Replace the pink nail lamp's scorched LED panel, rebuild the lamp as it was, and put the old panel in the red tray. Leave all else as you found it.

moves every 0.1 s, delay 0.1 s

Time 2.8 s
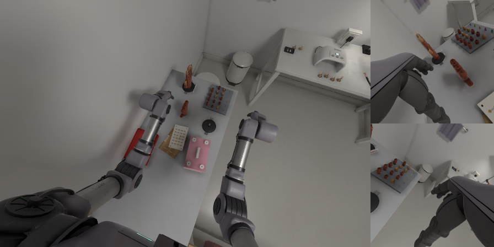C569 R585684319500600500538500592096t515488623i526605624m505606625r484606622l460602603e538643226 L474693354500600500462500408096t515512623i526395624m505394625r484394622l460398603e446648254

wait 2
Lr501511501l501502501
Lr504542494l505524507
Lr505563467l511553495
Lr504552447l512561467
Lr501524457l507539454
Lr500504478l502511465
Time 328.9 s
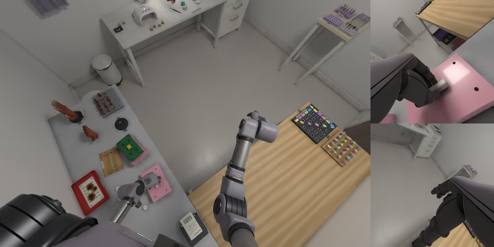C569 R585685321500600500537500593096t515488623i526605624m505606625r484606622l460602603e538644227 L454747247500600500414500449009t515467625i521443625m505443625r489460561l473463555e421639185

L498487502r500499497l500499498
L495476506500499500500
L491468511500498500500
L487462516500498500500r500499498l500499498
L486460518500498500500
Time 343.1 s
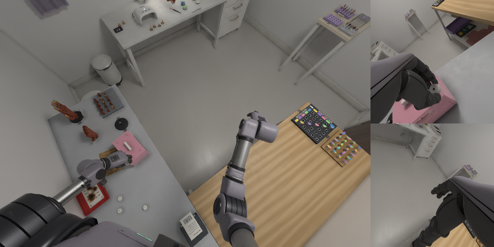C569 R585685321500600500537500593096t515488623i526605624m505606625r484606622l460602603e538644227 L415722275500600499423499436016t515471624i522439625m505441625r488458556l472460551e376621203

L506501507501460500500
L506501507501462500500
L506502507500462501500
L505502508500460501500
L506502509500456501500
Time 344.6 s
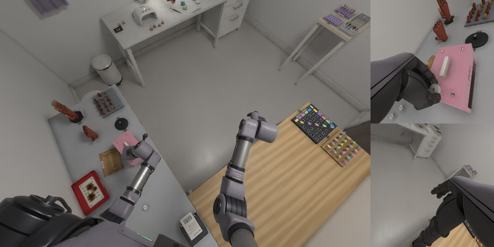C569 R585685321500600500537500593096t515488623i526605624m505606625r484606622l460602603e538644227 L425722290500600501600499506016t515471624i522439625m505441626r488457556l472460551e435652214

L507500509498453500500
L506500507498460499500
L504501505498470499500
L502501502498484499500
hold
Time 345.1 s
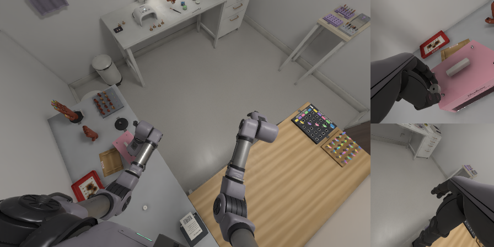C569 R584685321500600500537500593096t515488623i526605624m505606625r484606622l460602603e538644227 L428722295500600501568500573016t515471624i522439625m505441626r488457556l472460551e436653236

hold
hold
L500506500498500499500
L500512500497500499500
L500513500497500499500
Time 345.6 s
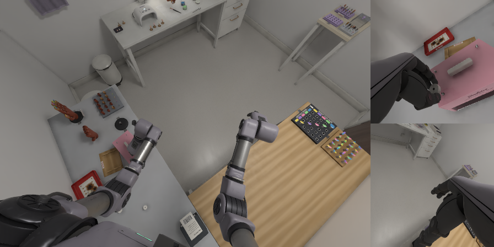C569 R585685321500600500537500593096t515488623i526605624m505606625r484606622l460602603e538644227 L428723295501600499565501576016t515471624i522439625m505441626r488457556l472460551e436653238

L500511500
L499509500
L500507500
hold
hold
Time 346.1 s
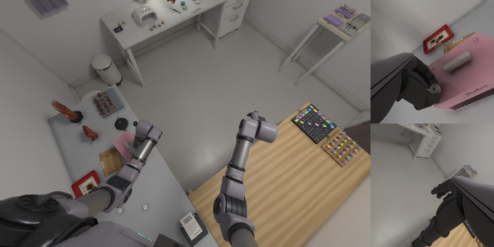C569 R585685321500600500537500593096t515488623i526605624m505606625r484606622l460602603e538644227 L428729295501600496565502576016t515471624i522439625m505441626r488457556l472460551e437652241

L500501500
hold
L500500500
Lt501487497i499508498m500505498
L500501500t501486496i499508497m500506497
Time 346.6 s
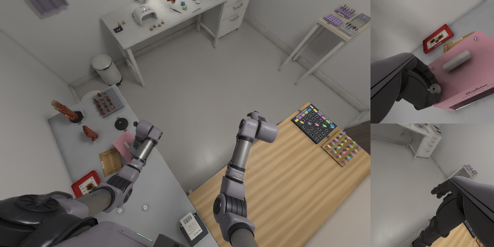C569 R585685321500600500537500593096t515488623i526605624m505606625r484606622l460602603e538644227 L428729295501600496565502576016t515471624i522439625m505441626r488457556l472460551e437652242

L500502500i499509497
L500502500
L500501500500502500500
L500501500500514500500
L500501500500528500500
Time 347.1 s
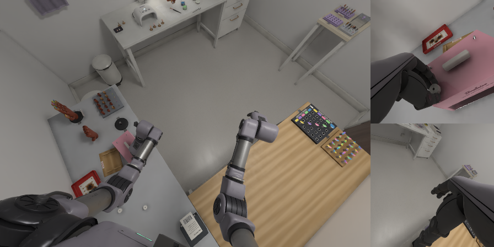C569 R585685321500600500537500593096t515488623i526605624m505606625r484606622l460602603e538644227 L428730295501600496567502574016t514471624i522440625m505441625r488457556l472460551e437652242

L500501500500542500500
L500501500500550500500
L501501500501554500500
L501501500501556500500
L501501500501555500500
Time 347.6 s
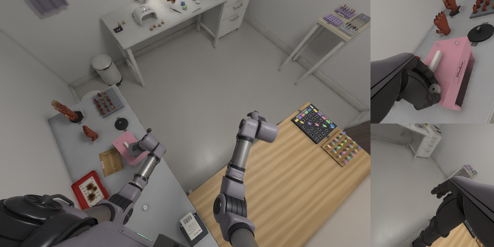C569 R584685321500600500537500593096t515488623i526605624m505606625r484606622l460602603e538643227 L428730295499600496600501500015t514471624i522439625m505441625r488457556l472460551e439653225

L501501499501555500500
L501501499501555500500
L501501499501557500500
L501501499501557500500
L500501498501555499500
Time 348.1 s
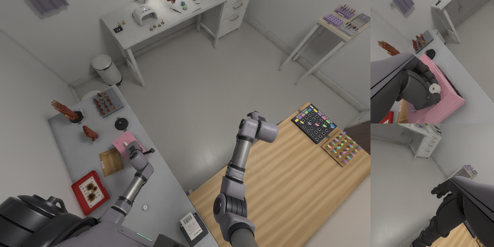C569 R584685321500600500537500593096t515488623i526605624m505606625r484606622l460602603e538644227 L428730295496600499553502415015t514471624i522439625m505441625r488457556l472460551e428649204

L500500498501548499500
L500500498501540500500
L500501499500538500500
L499501499499537500500
L499501498500537500500
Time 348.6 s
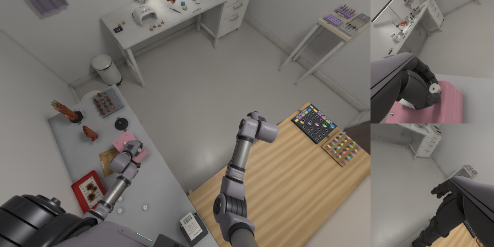C569 R585685321500600500537500593096t515488623i526605624m505606625r484606622l460602603e538644227 L428730295497600503475502403015t514470624i522439625m505441625r488457556l472460551e411644201

L499501498500539500500
L499501498499542500500
L499501499499545499500
L499501498499549499500
L499501498499552500500
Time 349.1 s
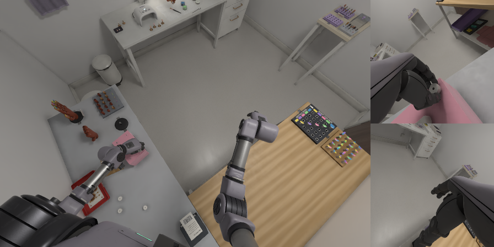C569 R584685321500600500537500593096t515488623i526605624m505606625r484606622l460602603e538644227 L428730295499600505415502448015t515470624i522439625m505441625r488457556l472460551e394639214

L499501499499555500500
L499501499499556499500
L499501499499556500500
L499501499499555501500
L499501499498555501500
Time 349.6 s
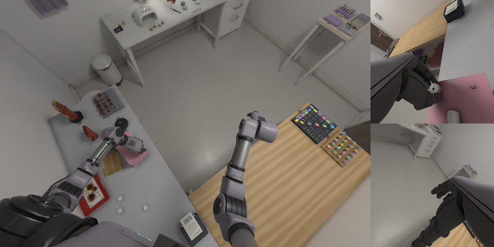C569 R584685321500600500537500593096t515488623i526605624m505606625r484606622l460602603e538644227 L429730295504600504410501543015t514470624i522439625m505441625r488457556l472460551e396642236

L499501500498556501500
L499501500499550501500
L499500500499539501500
L500500500499526502500
hold
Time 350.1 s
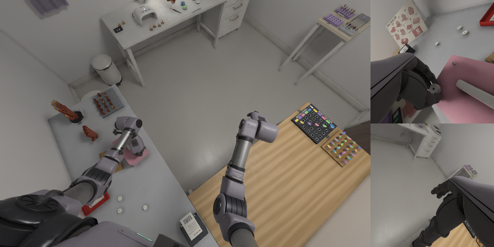C569 R585685321500600500537500593096t515488623i526605624m505606625r484606622l460602603e538644227 L428730295506600499474502597015t515471624i522439625m505441625r488457556l472460551e417649248

hold
Lt501488497m500504499
L499501499500500500500t501495499i500504499m500502500
Lt500501500i500499500m500500499
Lm500499500
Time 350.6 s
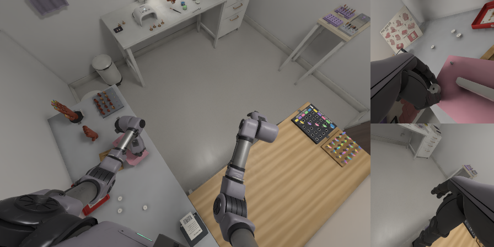C569 R585685321500600500537500593096t515488623i526605624m505606625r484606622l460602603e538644227 L428730295505600499479502598016t515471624i522439625m505441625r488457556l472460551e420649249

Li500499500
L500500500500498501500t500500499i500499500m500499500
L500500500500486501500t500501500i500498500m500498500
L500500500500472502500t500505500i501494500m500493500r500501501l500501501
L499499499499460502500t500507500i501493500m500490500r500501505l500501504
L500498500499451501500m500492500r500503507l501503505
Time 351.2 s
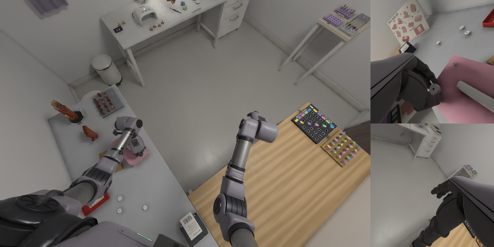C569 R585685321500600500537500593096t515488623i526605624m505606625r484606622l460602603e538644227 L428731295502600500460501591023t514474624i522436625m505438625r488457556l472460551e416648248

L500498500500448501500t501501500r500502507l501502506
L501499500500446501500t501498500r500501505l500501505
L501499500500446500500
L501499500501446499500
L500499500501446499500r500500501l500500501
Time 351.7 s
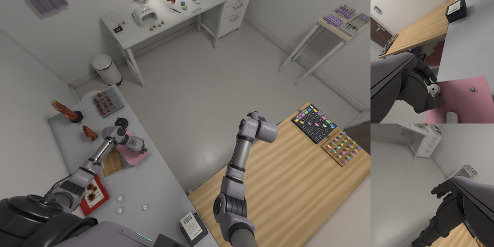C569 R585685321500600500537500593096t515488623i526605624m505606625r484606622l460602603e539643227 L428730295499600499402499521033t515478624i523430625m505430625r489460565l473462559e396642234

L501500500501447499500
L501500501501448500500
L501500501501449500500
L501499501501453500500
L500499501501457500500
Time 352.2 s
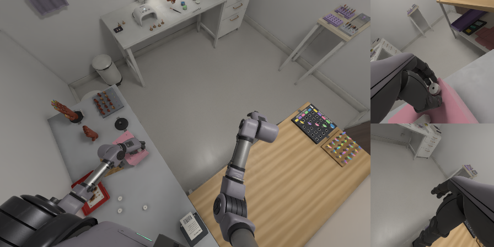C569 R585685321500600500537500593096t515488623i526605624m505606625r484606622l460602603e538643227 L428730295499600499427499431032t515477624i523430625m505430625r489460566l473462560e395640213

L500500501501458500500
L501500500501459500500
L502500500502459501500
L501500500501456501500
L501500501501451501500
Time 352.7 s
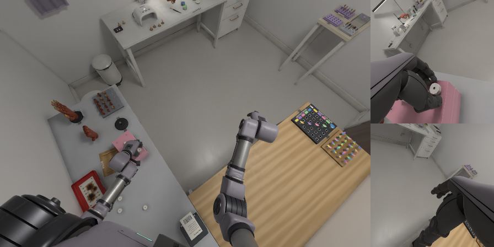C569 R585685321500600500537500593096t515488623i526605624m505606625r484606622l460602603e538644227 L428730295500600499496499400032t515477624i523430625m505430625r489460566l473462560e412644201

L500500502501447501500
L500499501500446501500
L499499501500447501500
L500499501500447501500
L500500500500447501500
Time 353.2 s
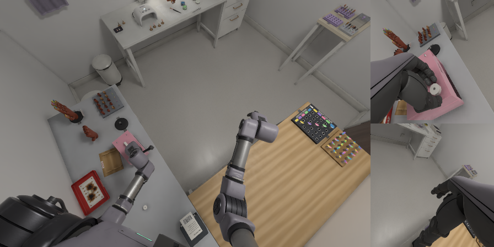C569 R585685321500600500537500593096t515488623i526605624m505606625r484606622l460602603e538644227 L428730295501600500579499438032t515477624i523430625m505430625r489460566l473462560e430650207

L500500500499446501500
L500499500499446500500
L500499501499446500500
L500499500499453501500
L500499500499461501500
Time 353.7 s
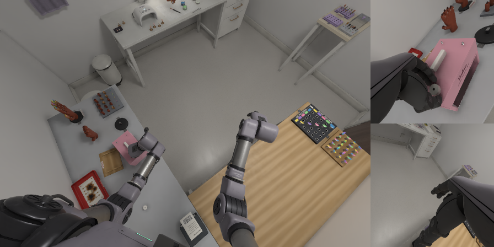C569 R585685321500600500537500593096t515488623i526605624m505606625r484606622l460602603e538644227 L428730295501600501595499531032t515477624i523430625m505430625r489460566l473462560e439653227

L500499500499475500500
hold
L500500499499498500500
hold
Lt500501501i500501500m500501500
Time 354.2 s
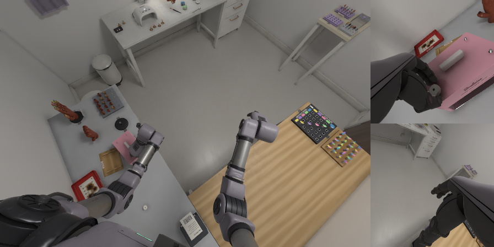C569 R585685321500600500537500593096t515488623i526605624m505606625r484606622l460602603e538644227 L428730295500600500576500565032t515477624i523430625m505430625r489460566l473462560e438653236

Lt500497501i500505500m500504500
Lt500496500i499505500m500505500
Lt500494500i499506500m500505500
Lt500494500i499506500m500505500
Li499506500m500505500
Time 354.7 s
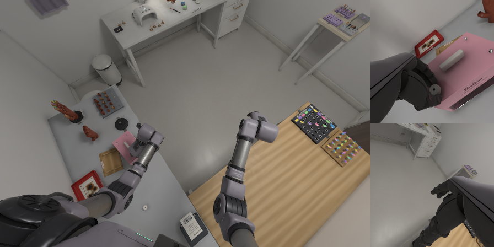C569 R585685321500600500537500593096t515488623i526605624m505606625r484606622l460602603e538644227 L428730295500600500576500565023t515473625i522436626m505435625r489460566l473462560e438653236

Lt500501500i499506500m500505500
Li500501499m500505500
Lm500505500
Lt500491498i500504499m500501499
Lt501486497i499507499m500502498r500500497l500500498
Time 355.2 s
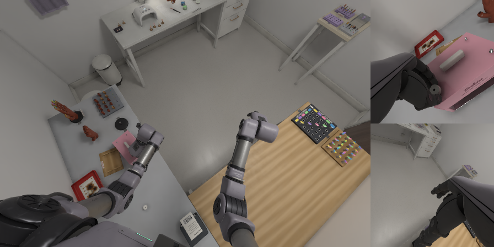C569 R585685321500600500537500593096t515488623i526605624m505606625r484606622l460602603e538643227 L428730295500600500576500565019t515474625i522439625m505441626r489460566l473462560e438653236

Lt501487497
Lt501488497i499507498m500504498r500500497l500500497
L500500500500509500500r500500497
L500500500500523500500l500500498
L500500500500537500500r500500497l500500498
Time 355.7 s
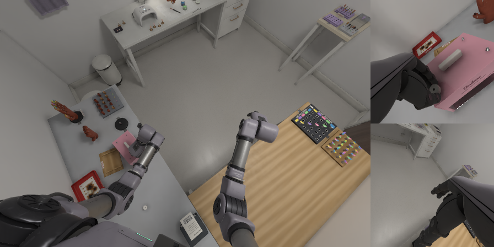C569 R585685321500600500537500593096t515488623i526605624m505606625r484606622l460602603e538644227 L428730295500600500582500558016t515471624i522440626m505440625r489460562l473462556e438653236

L500500501500548500500t501487497i499508497m500505498r500500497l500500498
L500500500501552500500t501486496i499509497l500500498
L500500500501553500500t501484496m500506497r500499497l500499498
L500500500501553500500l500499498
L501500500501554500500i499509497l500499498
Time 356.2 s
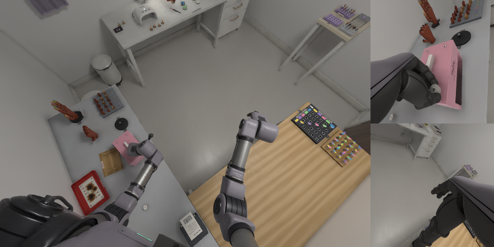C569 R585685321500600500537500593096t515488623i526605624m505606625r484606622l460602603e538644227 L428730295500600499596500473016t515471624i522440626m505440625r488459557l473462553e437652217

L500500500501554500500r500499499
L500500499500553499500l500499499
L500500499500553499500
L500500499501553499500
L500500499501549499500
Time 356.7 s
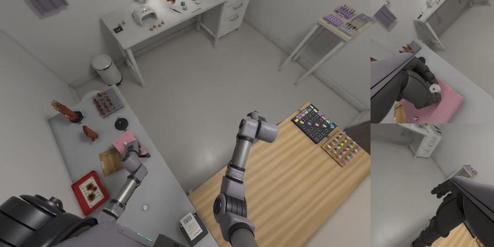C569 R585685321500600500537500593096t515488623i526605624m505606625r484606622l460602603e538644227 L428730295500600499530499405016t515470625i522440626m505440625r488458556l472461551e421647202

L500500499501543500500
L500500499500539500500
L499500499500540499500
L499500499500540499500
L500500499499543500500
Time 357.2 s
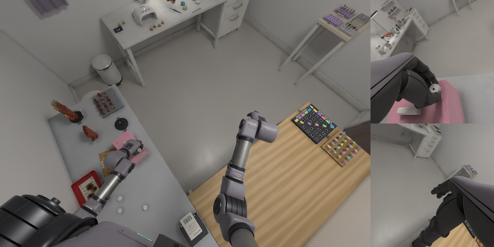C569 R585685321500600500537500593096t515488623i526605624m505606625r484606622l460602603e538644227 L429730295499600500454500411016t515470625i522440626m505440625r488458556l472461551e404642204

L500500499499547500500
L500500499499549499500
L499500499499551499500
L499500499499554499500
L499500499499553499500
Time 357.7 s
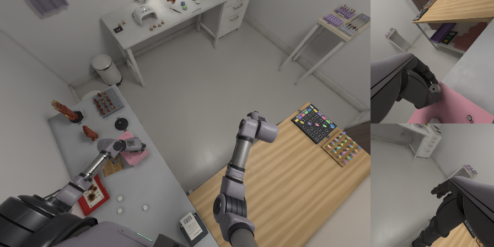C569 R585685321500600500537500593096t515488623i526605624m505606625r484606622l460602603e538644227 L429730295499600501402499480016t515470625i522440626m505439625r488458556l472461551e391639223

L499500499499554500500
L499500499499553500500
L499500500499554500500
L499500500499554501500
L499500500499551501500
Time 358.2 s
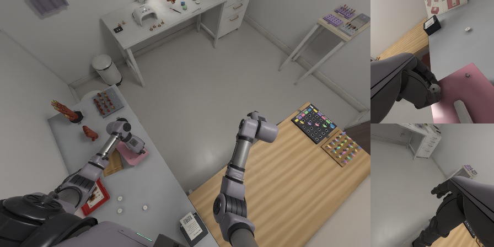C569 R585685321500600500537500593096t515488623i526605624m505606625r484606622l460602603e538644227 L428730295501600502429499570016t515470625i522440626m505439625r488458556l472461551e404645241

L499500500499544501500
L500500500499531501500
L500499499499516501500
hold
Lt501487496m500506498r500499500l500499499
